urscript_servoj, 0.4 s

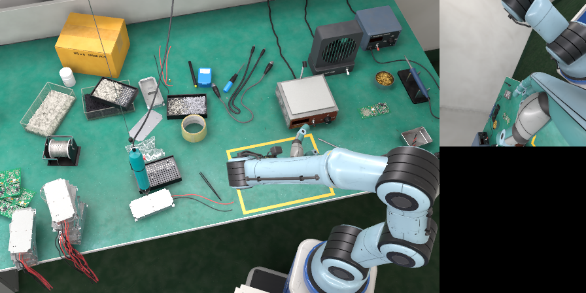R joints -82 -23 30 124 -46 106 -110, 482 155 242, 96 -26 -11, -28 -88 -39, 60, tips 18 1 148, 18 106 149, 7 52 89, -12 48 79, -26 46 71. Camera -301 192 1438, 49 16 -86, 30 -95 -1
servoj([-1.4301, -0.3972, 0.5216, 2.1642, -0.8055, 1.8450, -1.9191])
rq_move(120)
set_thumb([0.018, 0.001, 0.148])
set_index([0.018, 0.106, 0.149])
set_middle([0.007, 0.052, 0.089])
set_ring([-0.012, 0.048, 0.079])
set_little([-0.026, 0.046, 0.071])

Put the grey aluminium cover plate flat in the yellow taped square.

servoj([-1.3481, -0.2579, 0.5118, 1.9650, -0.5614, 1.7738, -1.8449])
rq_move(163)
set_thumb([0.018, 0.016, 0.144])
set_index([0.018, 0.094, 0.146])
set_middle([0.007, 0.052, 0.088])
set_little([-0.025, 0.046, 0.071])
